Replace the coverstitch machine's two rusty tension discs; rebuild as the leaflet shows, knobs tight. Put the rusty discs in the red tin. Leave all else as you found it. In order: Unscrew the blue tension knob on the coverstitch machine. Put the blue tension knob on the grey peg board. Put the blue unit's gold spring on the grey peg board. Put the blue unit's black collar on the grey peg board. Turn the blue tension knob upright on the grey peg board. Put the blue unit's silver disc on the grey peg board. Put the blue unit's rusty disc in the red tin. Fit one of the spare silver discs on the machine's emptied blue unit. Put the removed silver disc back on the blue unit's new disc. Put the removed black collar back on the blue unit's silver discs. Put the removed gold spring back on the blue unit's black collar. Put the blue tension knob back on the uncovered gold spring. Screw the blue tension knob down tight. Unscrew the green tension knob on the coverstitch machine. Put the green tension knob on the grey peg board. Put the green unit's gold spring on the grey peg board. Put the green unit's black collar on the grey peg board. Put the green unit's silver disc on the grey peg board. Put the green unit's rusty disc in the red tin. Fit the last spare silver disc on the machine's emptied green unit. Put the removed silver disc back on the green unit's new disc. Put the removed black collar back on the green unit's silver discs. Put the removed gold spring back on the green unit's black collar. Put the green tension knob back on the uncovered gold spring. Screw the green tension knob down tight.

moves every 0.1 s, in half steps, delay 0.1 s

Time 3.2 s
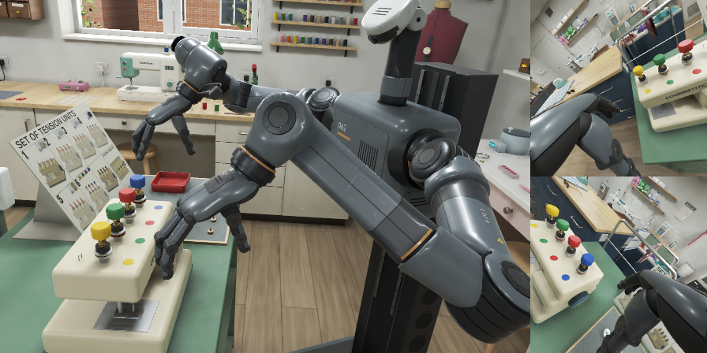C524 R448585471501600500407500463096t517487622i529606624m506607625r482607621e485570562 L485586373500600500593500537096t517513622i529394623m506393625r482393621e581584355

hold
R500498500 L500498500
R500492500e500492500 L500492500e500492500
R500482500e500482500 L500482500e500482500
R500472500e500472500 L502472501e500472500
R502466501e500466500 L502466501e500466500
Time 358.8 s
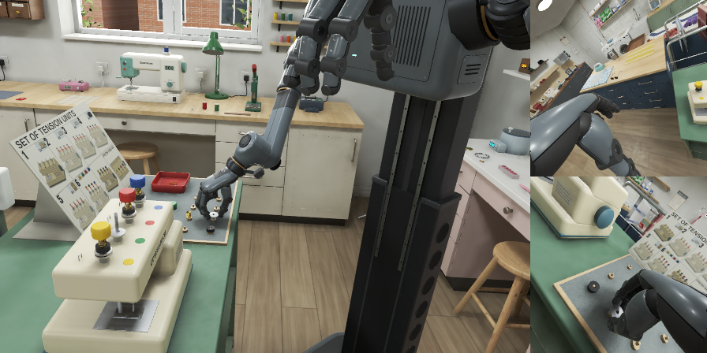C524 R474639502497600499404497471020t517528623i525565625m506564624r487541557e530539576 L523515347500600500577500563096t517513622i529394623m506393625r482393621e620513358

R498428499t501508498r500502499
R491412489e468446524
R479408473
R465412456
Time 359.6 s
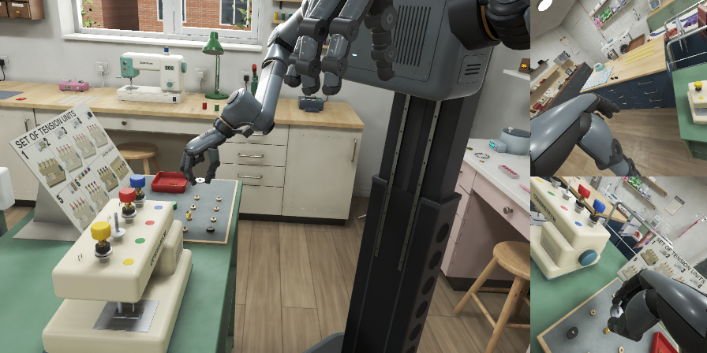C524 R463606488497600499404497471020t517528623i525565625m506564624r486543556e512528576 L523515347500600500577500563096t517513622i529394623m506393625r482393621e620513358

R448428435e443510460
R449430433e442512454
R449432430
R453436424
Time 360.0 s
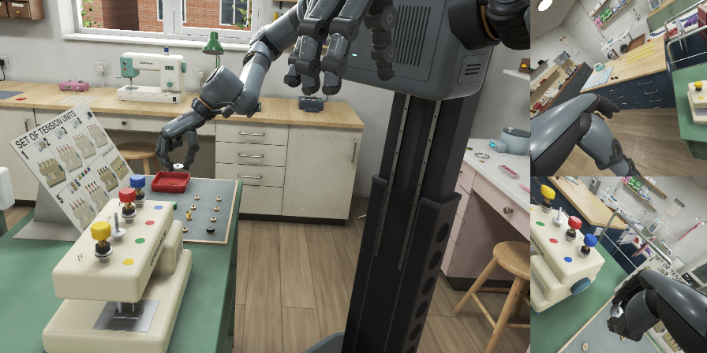C524 R452591474497600499404497471020t517528623i525565625m506564624r486543556e500531567 L523515347500600500577500563096t517513622i529394623m506393625r482393621e620513358

R459444415
R468452407
R475462402
R484474396
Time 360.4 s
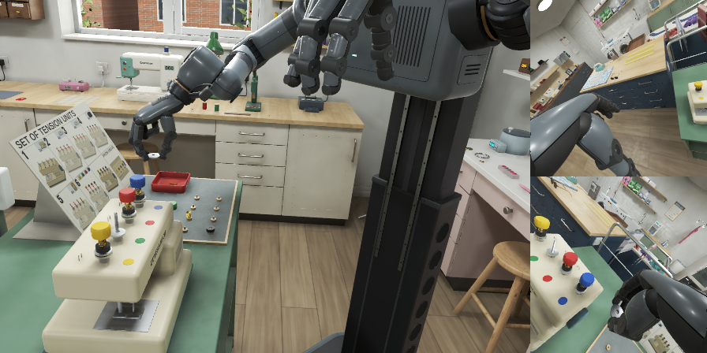C524 R443580455497600499404497471020t517528623i525565625m506564624r486543556e489538549 L523515347500600500577500563096t517513622i529394623m506393625r482393621e620513358

R492486392
R498494391e470516396
R501496391e477508396
R503496390e486506395
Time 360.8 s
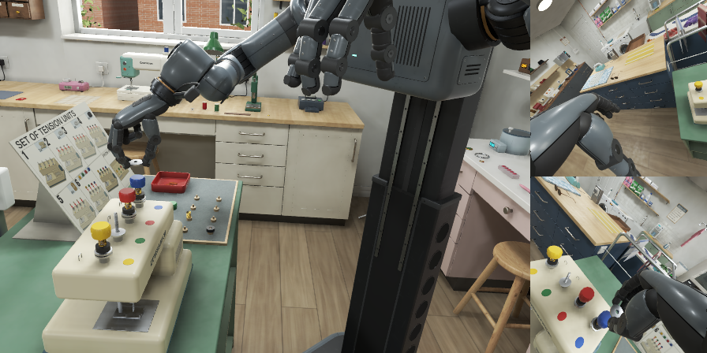C524 R441577429497600500404497471020t517528623i525565625m506564624r486543556e482542526 L523515347500600500577500563096t517513622i529394623m506393625r482393621e620513358

R505500391e493502395 L500500500
R504510403e499498407
R502526423
R500538451
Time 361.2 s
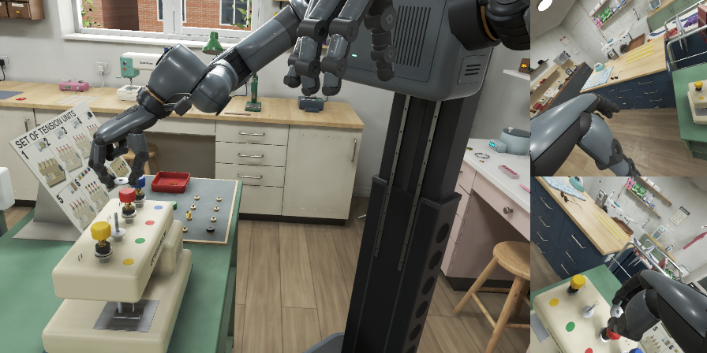C524 R442580408497600500404497471020t517528623i525565625m506564624r486543556e481541506 L523515347500600500577500563096t517513622i529394623m506393625r482393621e620513358

R499540480
R498530499 L498498503
hold
R499504504498502499500
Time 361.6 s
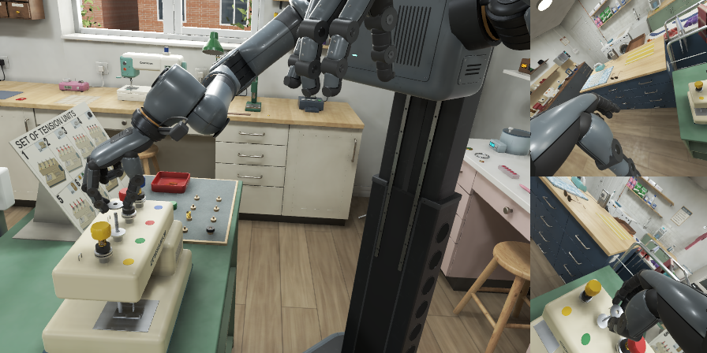C524 R442586406497600500404497471020t517528623i525565625m506564624r486543556e483543503 L523515347500600500577500563096t517513622i529394623m506393625r482393621e620513358

R500500500 L503500500
hold
hold
hold
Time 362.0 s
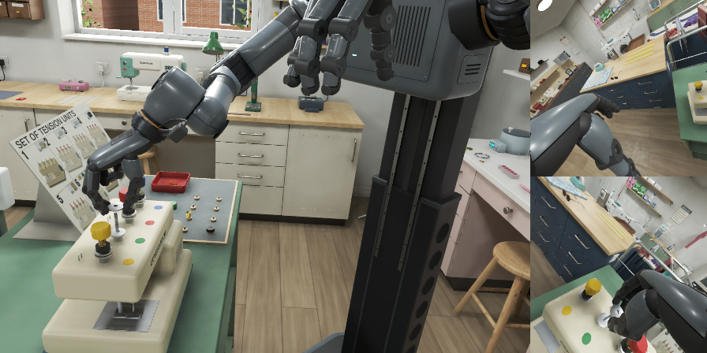C524 R442586405497600499404497471020t517528623i525565625m506564624r486543556e483543503 L523515347500600500578500563096t517513622i529394623m506393625r482393621e620513358

hold
hold
hold
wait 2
R503506500
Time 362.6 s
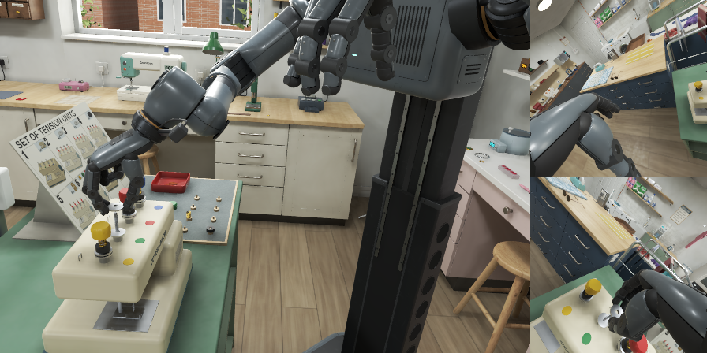C524 R442586406497600499404497471020t517528623i525565625m506564624r486543556e483543503 L523515347500600500577500563096t517513622i529394623m506393625r482393621e620513358

R503510500
R498512499
R494510501
R497514500
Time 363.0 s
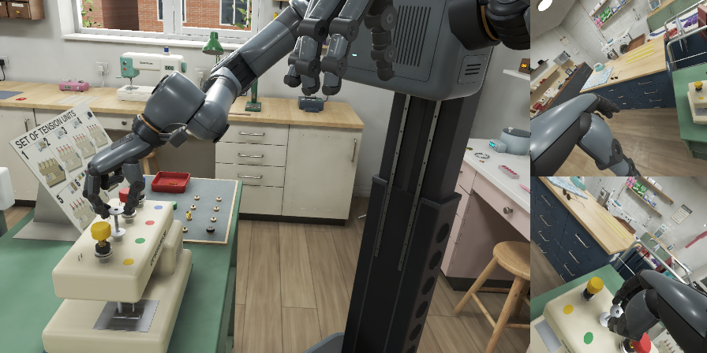C524 R442588405497600499404497471020t517528623i525565625m506564624r486543556e484544503 L523515347500600500577500563096t517513622i529394623m506393625r482393621e620513358

R499520502
R502532501
R502538501
R500534500
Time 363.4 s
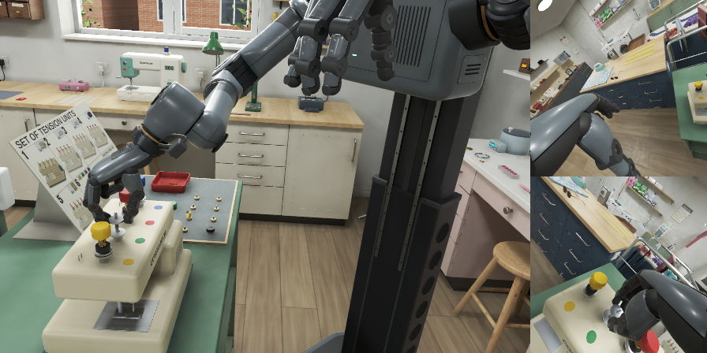C524 R442594406497600499404497471020t517528623i525565625m506564624r486543556e485545502 L523515347500600500577500563096t517513622i529394623m506393625r482393621e620513358

R500524500t501506499i500497499m500497500
R500512500t500502500i500499500m500499500
Rt500499500i500501500m500501500
Rt500499500
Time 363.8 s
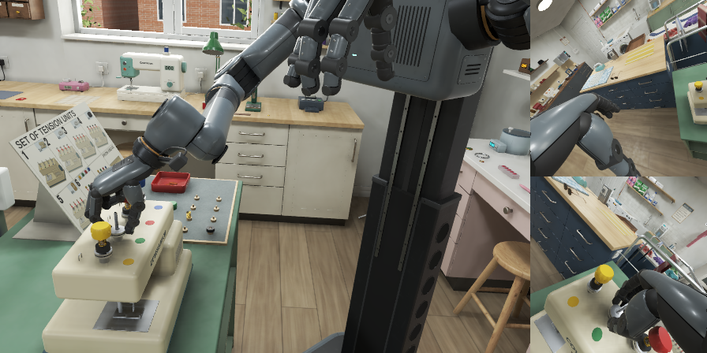C524 R442598405497600499404497472021t517527624i525566625m506564625r486543556e486546502 L523515347500600500577500563096t517513622i529394623m506393625r482393621e620513358

Rt500498500i500502500m500502500
Rt500498500i500503500m500503500
Rt500494500i501506500m500507500r500499502
Rt500495500m500507500r500498505
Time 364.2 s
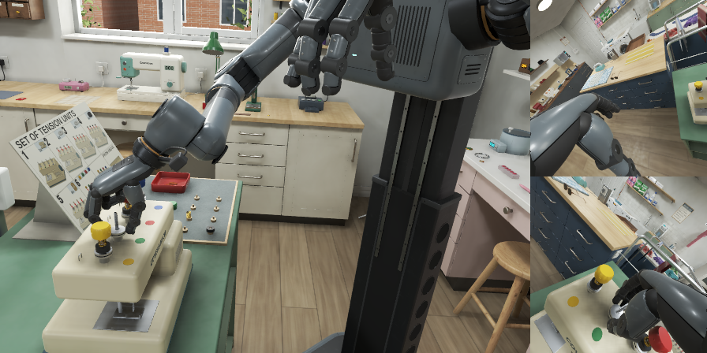C524 R442598405497600499404497471028t517524624i526569625m506568625r486543556e486546502 L523515347500600500577500563096t517513622i529394623m506393625r482393621e620513358

Rr500497506
Rt500499500r500498507
Ri500501500r500499505
Rr500500504
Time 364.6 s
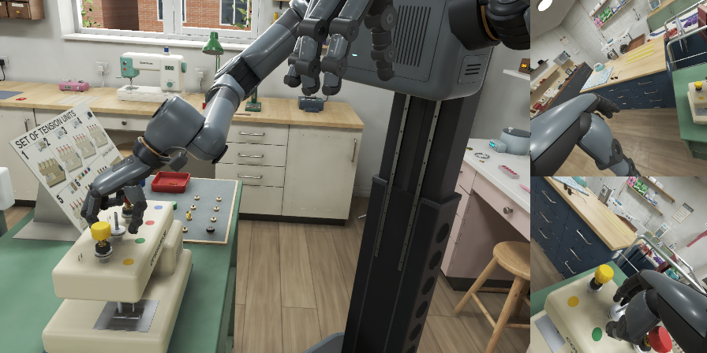C524 R442598406497600499404497471035t517521624i526573625m506573625r487540564e486546502 L523515347500600500577500563096t517513622i529394623m506393625r482393621e620513358

hold
hold
R500484500
R500466500e487488505
R500446500
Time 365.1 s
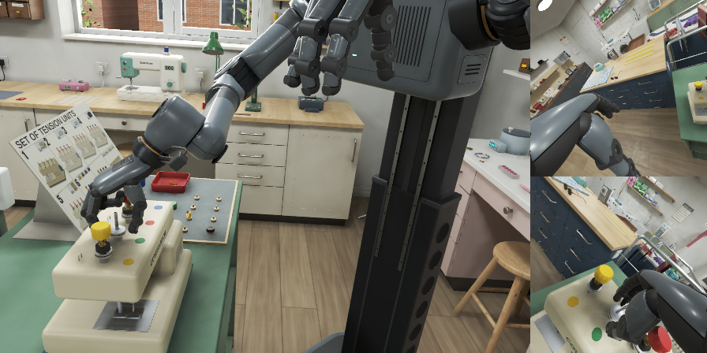C524 R442595405497600499404497471036t517521624i526573625m506573625r487540566e485545503 L523515347500600500577500563096t517513622i529394623m506393625r482393621e620513358

R500434503
R500424514
R502428533t500503500i500497500m500497500
R499456568i500498500m500498500
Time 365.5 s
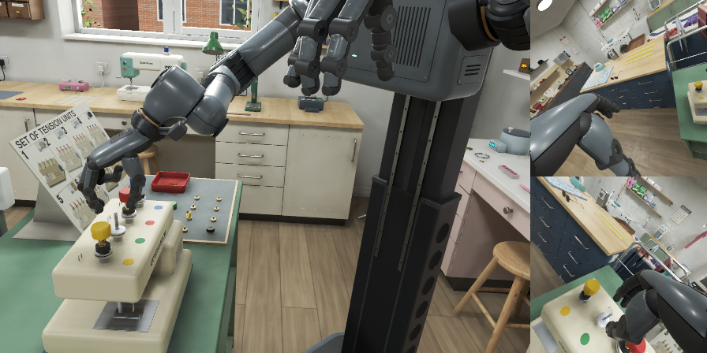C524 R442581407497600499404497471036t517521624i526573625m506573625r487540566e482542506 L523515347500600500577500563096t517513622i529394623m506393625r482393621e620514358

R497486598501498498500t501507499i500496499m500496499r500500498e496498593
R496500614t500501500i500499500m500499500r500500501e502496609 L497500505
R498502618501500496500t500504499i500497499m500497499r500500499e511492610
R500504615t500498500i500500501m500500501r500500501e517488609 L499500502
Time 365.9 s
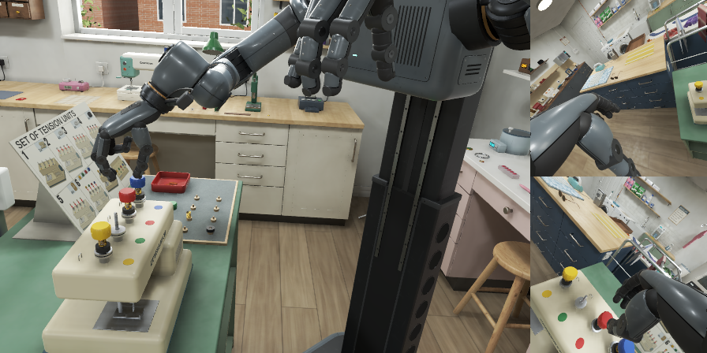C524 R441577428498600499404498471028t517525623i526570624m506570625r487540566e482542528 L523515348500600500578500563096t517513622i529394623m506393625r482393621e620513358

R505506608m500501500 L504498498
R512518606i500501500m500501500
R520528604
R530544597
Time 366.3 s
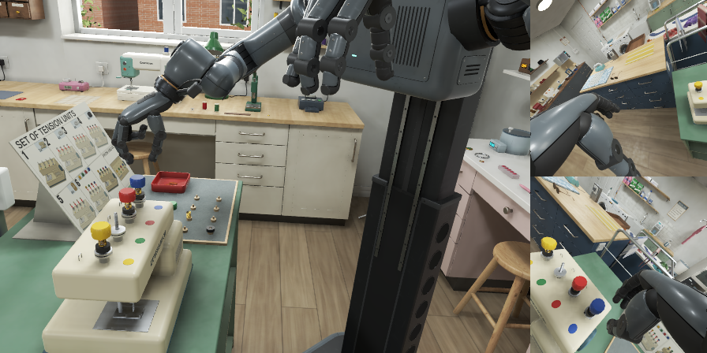C524 R443580451499600499404499471029t517524623i526570625m506570624r487540566e489537551 L523515347500600500578500563096t517513622i529394623m506393625r482393621e620514358

R538556585501500498500
R547568572e550486562
R555578558e547492548
R558582550503500500500
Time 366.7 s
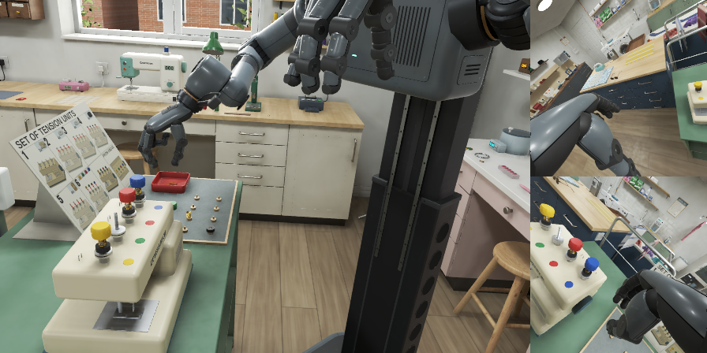C524 R452592469500600499404500471029t517524623i526570624m506570624r487540566e500534565 L523515348500600500578500563096t517513622i529394623m506393625r482393621e620513358

R559584548
R560584547
R558582546
R552584541e545512516
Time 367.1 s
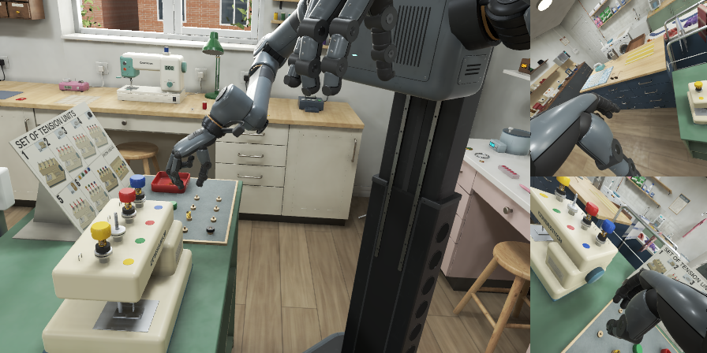C524 R466612480500600500404500471029t517524623i526570624m506570624r487540566e512537571 L523515347500600500577500563096t517513622i529394623m506393625r482393621e620513358

R545582534e537516506 L500500500
R530578523e531522497
R518572513e524528490
R508558506
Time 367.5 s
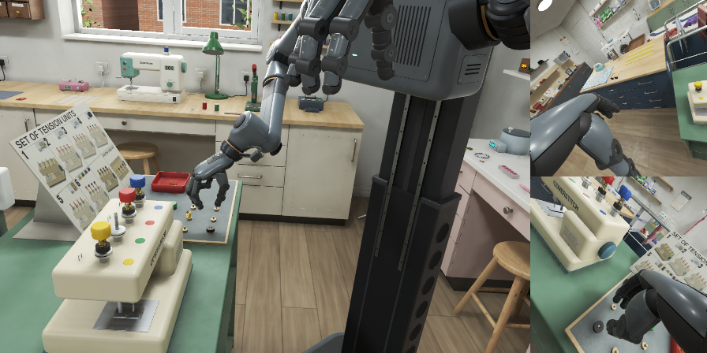C524 R473627485500600500404500471029t517524623i526570624m506570624r487540566e519541571 L523515347500600500577500563096t517513622i529394623m506393625r482393621e620513358

R502540501
R500520500
hold
R500500500
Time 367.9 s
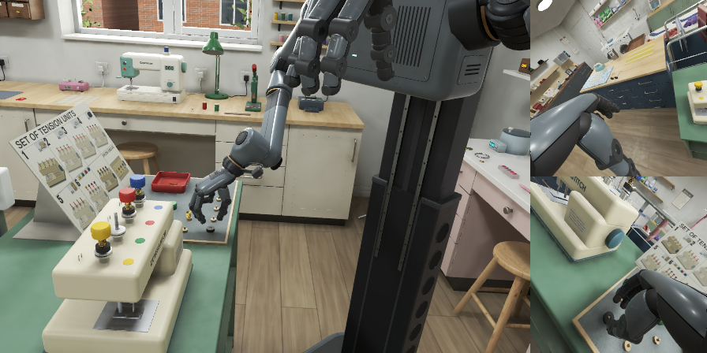C524 R474635486500600500404500471029t517524623i526570624m506570624r487540566e520544569 L523515347500600500577500563096t517513622i529394623m506393625r482393621e620513358

hold
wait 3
R499508502
R498518503
R498526503
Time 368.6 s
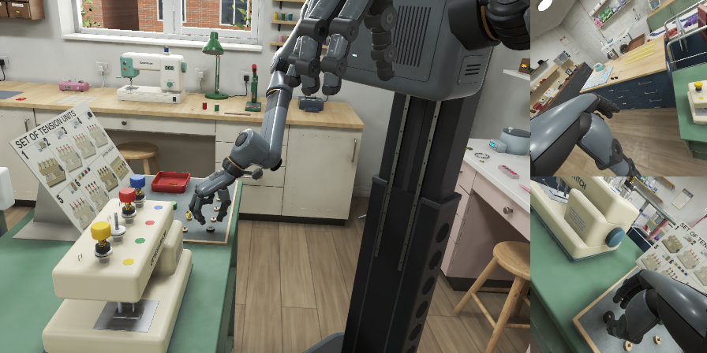C524 R473636486500600500404500471029t517524623i526570624m506570624r487540566e520545569 L523515347500600500577500563096t517513622i529394623m506393625r482393621e620513358

R499530502t500502500i500499500m500498500
R500526500t500501500i500500501m500499500
R500518500t500505499i500498500m500498499r500500499
R502510501t500502500i500497500m500498500r500500501
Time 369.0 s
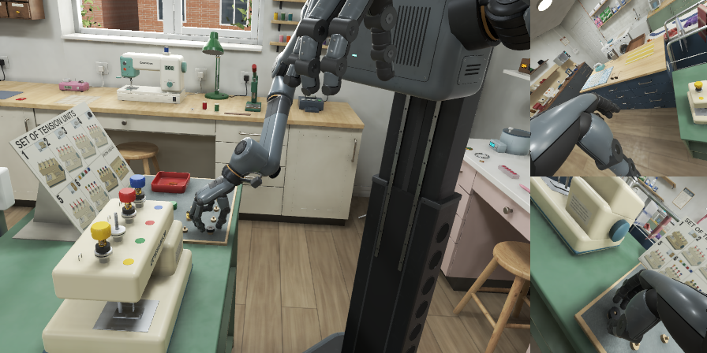C524 R473642486500600500404500471027t517525623i526569625m506568624r487540566e521548566 L523515347500600500577500563096t517513622i529394623m506393625r482393621e620513358

Rt500502500i500498500r500500499
Rt500499501i500498500r500500501
Rt500501500
Rt500505499i500497499m500498499r500500499
Rt500503500i500495500m500495500r500500501
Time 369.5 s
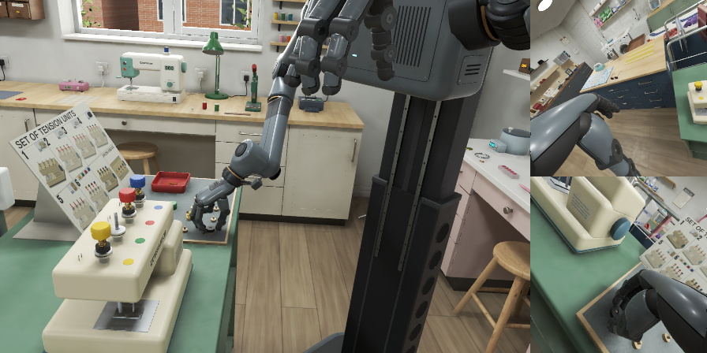C524 R473642486500600500404500471021t517528623i525566624m506566624r487540567e522548566 L523515347500600500577500563096t517513622i529394623m506393625r482393621e620513358

Rt500503500r500500501
Rt500502501r500500501
Rt500498500i500499500m500501500
Rt500502499i500498499m500499499r500500499
Rt500507498i500496499m500497499r500500497
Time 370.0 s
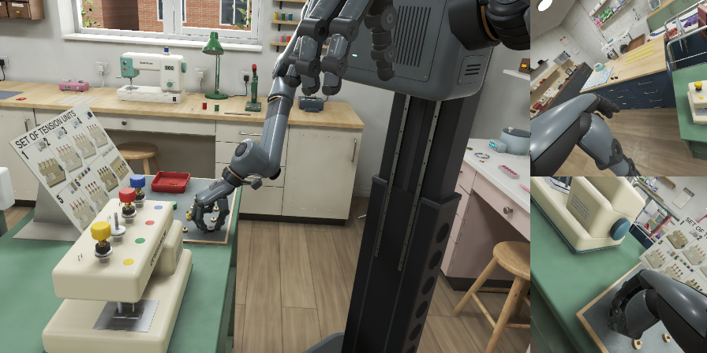C524 R473642486500600500404500471017t517529623i525563625m506563624r487540567e522548566 L523515347500600500577500563096t517513622i529394623m506393625r482393621e620513358

Rt500506499i500497499
Rt500503500m500498500r500500497
Rt501503499r500500497
Rt501505499i500497499m500498499r500500497
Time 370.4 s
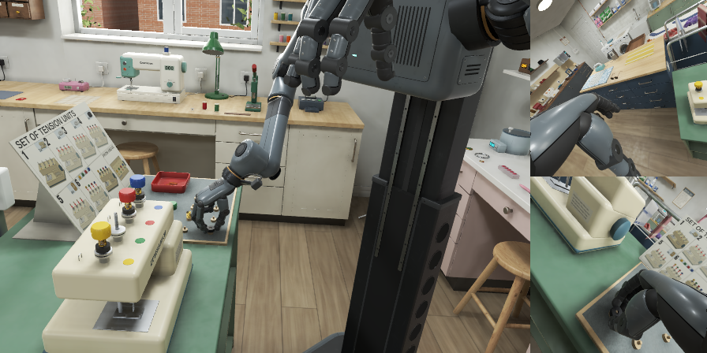C524 R473642486500600500404500471015t517530623i525562624m506562624r487540563e522548566 L523515347500600500577500563096t517513622i529394623m506393625r482393621e620513358

Rr500500497
R500498500t500506499i500496499m500497499r500500497
R500488500
R500476500r500501498
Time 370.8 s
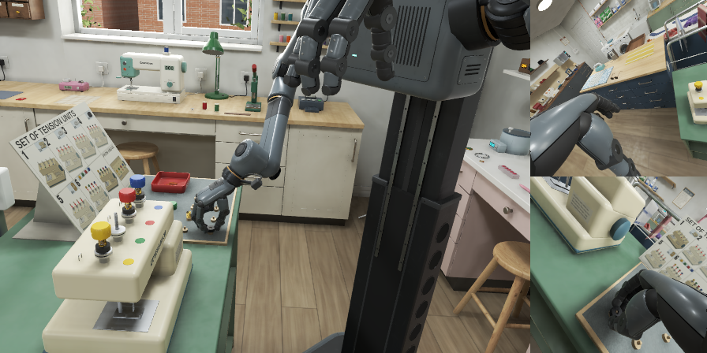C524 R473641486500600500404500471015t517530623i525562624m506562624r487540560e522547567 L523515347500600500577500563096t517513622i529394623m506393625r482393621e620513358

R499468502m500497499r500501498e488480514
R498458499t501507498
R498438499i500496499m500496499r500501498
R495420497
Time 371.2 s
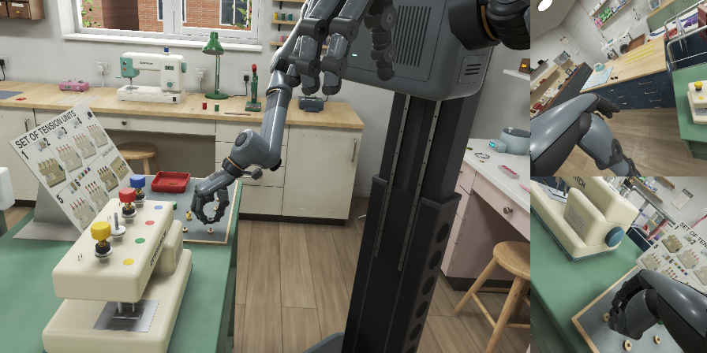C524 R473632486500600500404500471014t517531623i525562624m506562624r487542558e519542570 L523515347500600500577500563096t517513622i529394623m506393625r482393621e620513358

R483410486t501508498i500495499r500501499e470462518
R468408473t501509498m500496498e458468505
R453410462i500494499e452478491
R445418457m500495498e449486482
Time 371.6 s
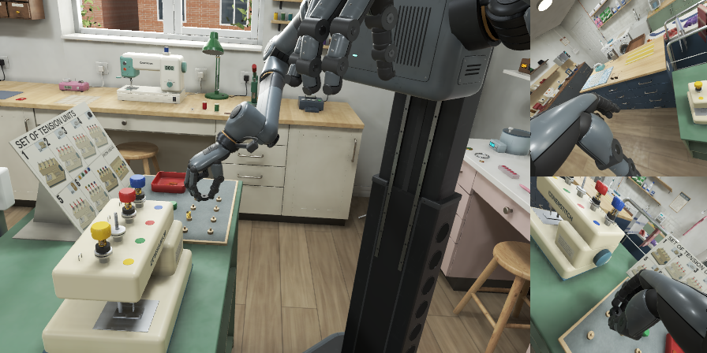C524 R467612481500600500404500471014t517531623i525562625m506561624r486542557e512536572 L523515347500600500577500563096t517513622i529394623m506393625r482393621e620513358

R440420453e447490475
R441420452e447492471
R444420451e449494465
R442420450e450496460
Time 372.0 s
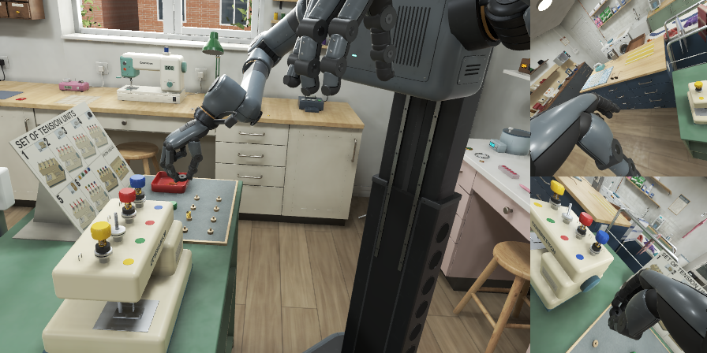C524 R454596471500600500404500471014t517530623i525561625m506561624r486542557e501534566 L523515347500600500577500563096t517513622i529394623m506393625r482393621e620513358

R446426441e449504450
R452434430e449512437
R461446417e449518423
R470456406
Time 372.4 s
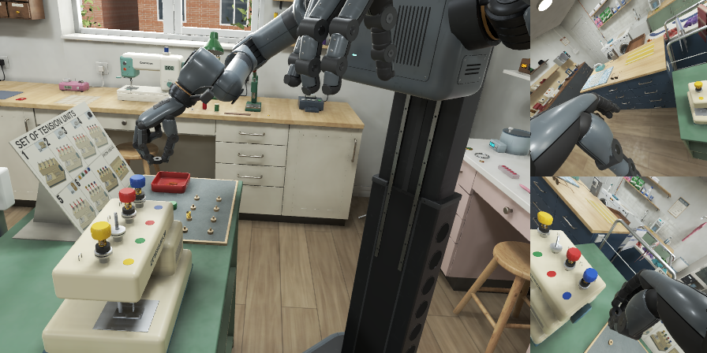C524 R444582456500600500404500471014t517530623i525561625m506561624r486542557e490536552 L523515347500600500577500563096t517513622i529394623m506393625r482393621e620513358

R483472398
R492484392
R498492391
R501496391497500500500
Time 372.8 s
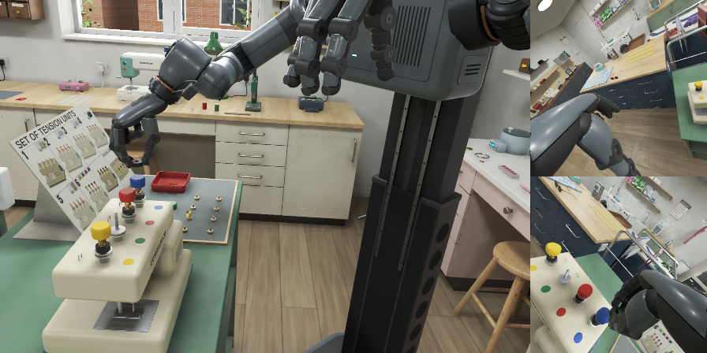C524 R441577434500600501404500471014t517530623i525561625m506561624r486542557e482541530 L523515347500600500577500563096t517513622i529394623m506393625r482393621e620513358

R504500393
R503502395e490496398
R502512409
R501524425
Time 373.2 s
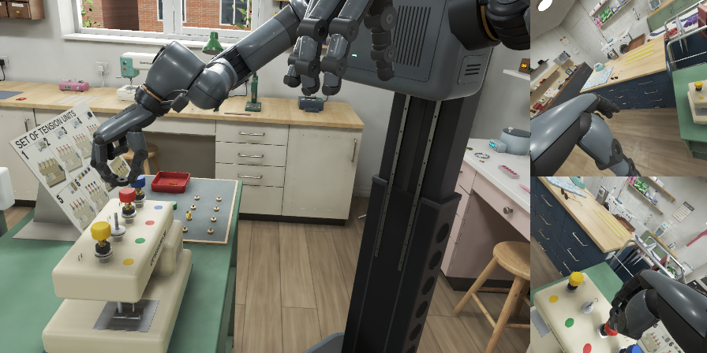C524 R442578412500600500404501471014t517530623i525561625m506561624r486542557e481541508 L523515347500600500577500563096t517513622i529394623m506393625r482393621e620513358

R501532457
R500534486
R499522502 L499500504
hold
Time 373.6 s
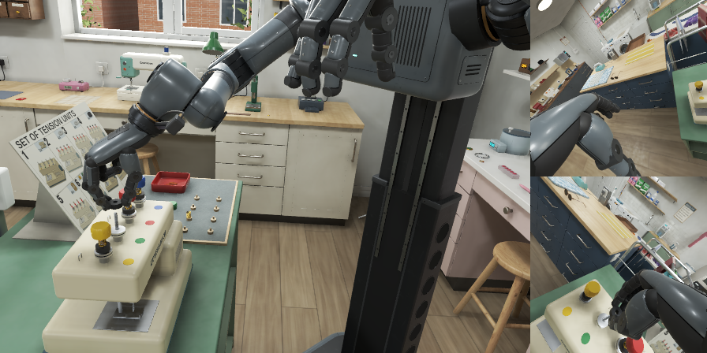C524 R442584406500600500404500471014t517530623i525561625m506561624r486542557e482542503 L523515347500600500577500563096t517513622i529394623m506393625r482393621e620513358

hold
R501502498 L501500498
hold
hold
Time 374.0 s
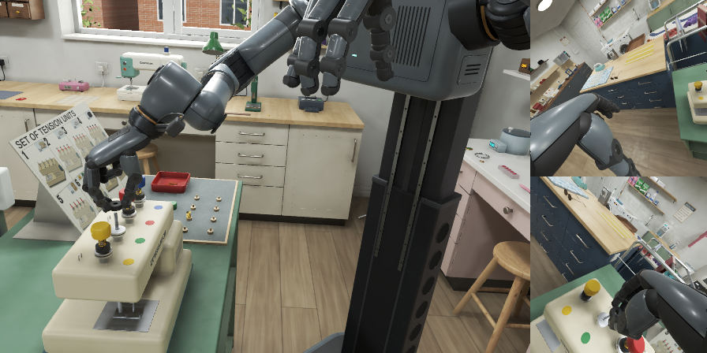C524 R442585405500600500404500471014t517530623i525561625m506561624r486542557e482542503 L523515347500600500578500563096t517513622i529394623m506393625r482393621e620514358

hold
R500498503
hold
hold
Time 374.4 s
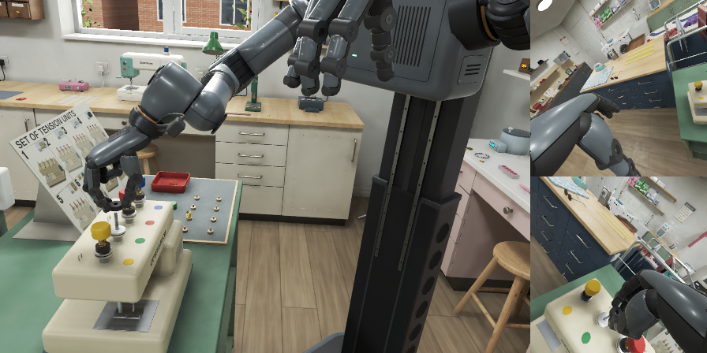C524 R442584406500600499404500471014t517530623i525561625m506561624r486542557e482542503 L523515347500600500577500563096t517513622i529394623m506393625r482393621e620514358

hold
R498508499
R498514499
R498514499
R497512500
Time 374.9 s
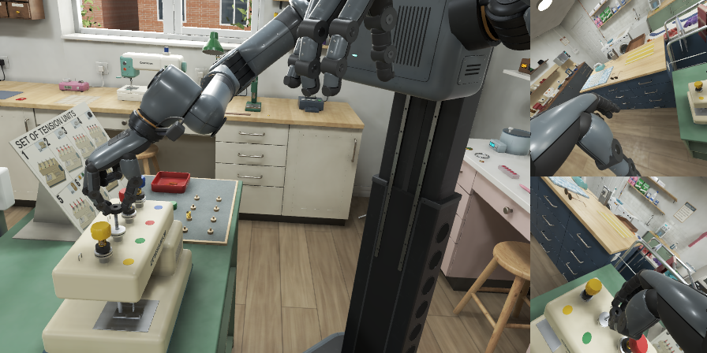C524 R442587405500600500404500471014t517530623i525561625m506561624r486542557e483543503 L523515347500600500577500563096t517513622i529394623m506393625r482393621e620514358

hold
hold
hold
R500510500
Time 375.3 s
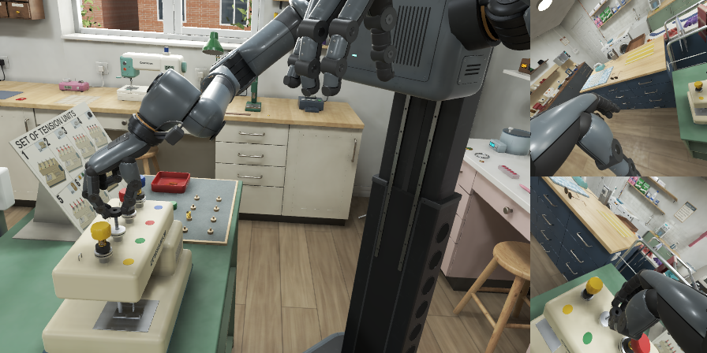C524 R441588405500600500404500471014t517530623i525561625m506561624r486542557e483543503 L523515347500600500577500563096t517513622i529394623m506393625r482393621e620513358

R500520500
R502526501
R499526502
R499524502
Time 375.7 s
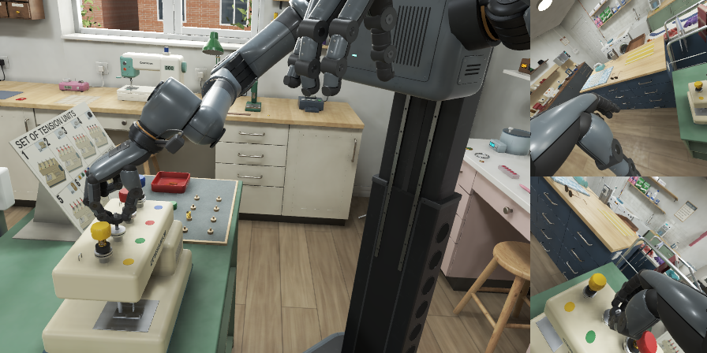C524 R441593405500600499404500471014t517530623i525561625m506561624r486542557e484544502 L523515347500600500577500563096t517513622i529394623m506393625r482393621e620514358

R502518501t501508498i500496499m500497499
R502510501t500503500i500499500m500499500
Rt500499500i500501500m500501500
Rt500499500i500501500m500501500
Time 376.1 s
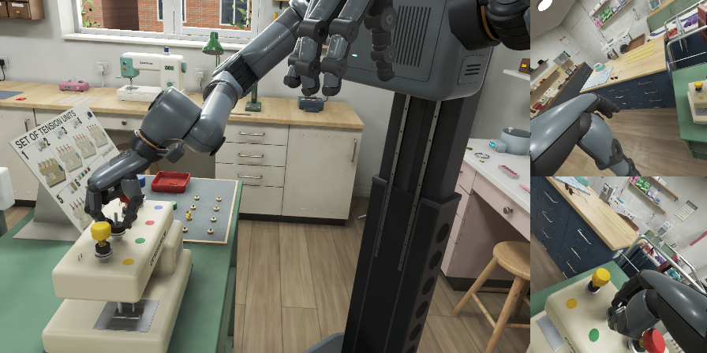C524 R441595406500600499404500471016t517529624i525562625m506561625r486542557e485545502 L523515347500600500577500563096t517513622i529394623m506393625r482393621e620513358

Rt500498500i500502500m500502500
Rt500498500i500502500m500503500
Rt500494500i501507500m500507500r500499502
Ri501508500m500507500r500499505
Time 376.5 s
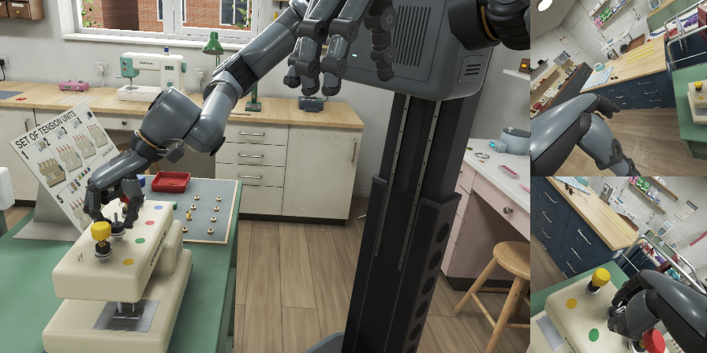C524 R441595406500600499404500471022t517526624i525565625m506565625r487542557e485545502 L523515347500600500577500563096t517513622i529394623m506393625r482393621e620514358

Rt500497500i501506500r500499505
Rt500499500r500499506
Rr500499505
Rr500499504
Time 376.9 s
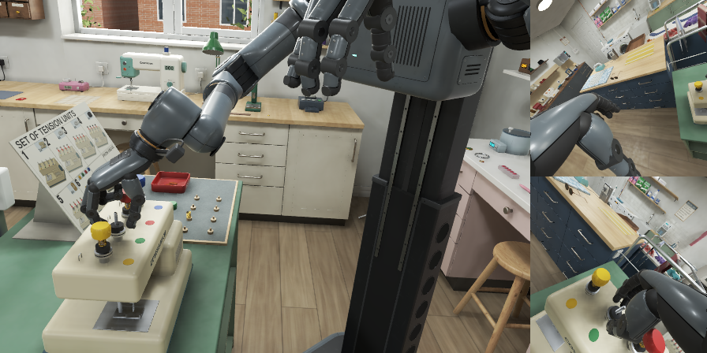C524 R441595406500600499404500471031t517523624i526571625m506570625r487540565e485545502 L523515347500600500577500563096t517513622i529394623m506393625r482393621e620514358

hold
Rr500500501
Rr500500501
R500500500
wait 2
R500484500
R500464500e487486501
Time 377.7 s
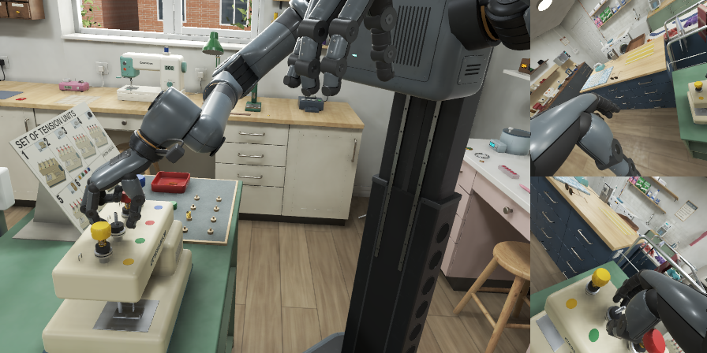C524 R441595406500600500404500471031t517523624i526571625m506570625r487540567e485545502 L523515347500600500577500563096t517513622i529394623m506393625r482393621e620514358

R500444500
R500434507t500503500i500495499m500497500
R500436532i500497500m500499500
R499448560t501506499i500495499m500497499r500500499
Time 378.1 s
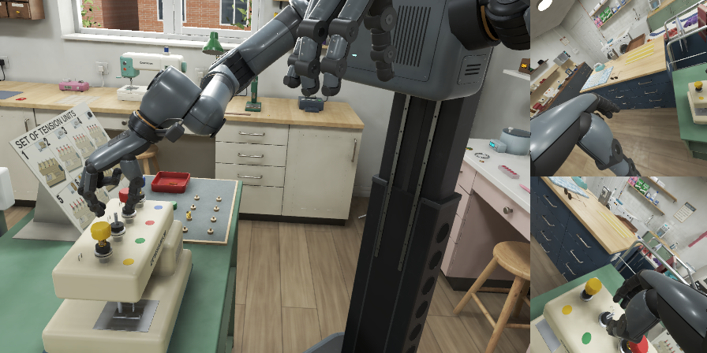C524 R442583406500600499404500471028t517524624i526569625m506569625r487540567e481541505 L523515347500600500577500563096t517513622i529394623m506393625r482393621e620513358

R499472589t500504500i500497500m500497500r500501500
R498490608t500503499r500500499e500498602 L499498504
R498500615t500499500m500499500r500500501e505492611 L498498503
R499502614t500501500i500499500m500499500
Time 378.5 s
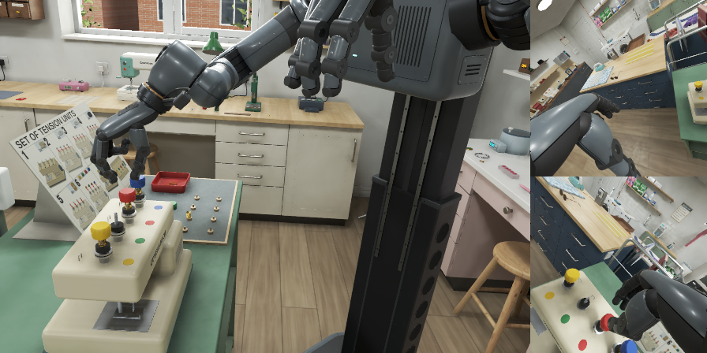C524 R441577426500600499404499471020t517529623i525565625m506566625r487540566e481541526 L523515347500600500578500563096t517513622i529394623m506393625r482393621e620514358

R503506612t500505499i500497499m500498499r500500499 L501500498
R504512610t500499500i500499500m500500501r500500499
R508522608t500499500i500501500m500500501r500500501 L503500500
R511534607t500498501r500500501
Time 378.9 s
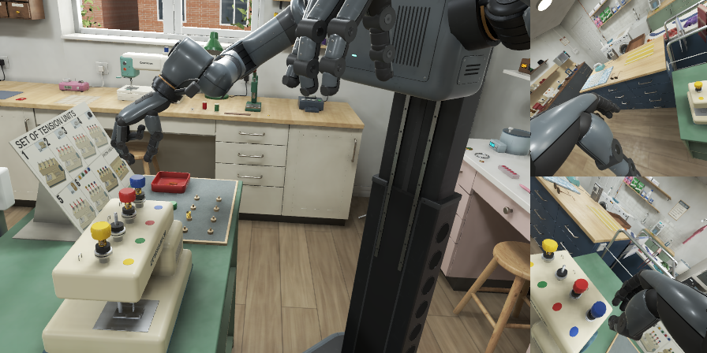C524 R442580453500600499404500471019t517529623i525564624m506566625r487540566e488537549 L523515347500600500578500563096t517513622i529394623m506393625r482393621e620514358

R515546601e543464589
R518556593m500500499
R521566585
R524576580
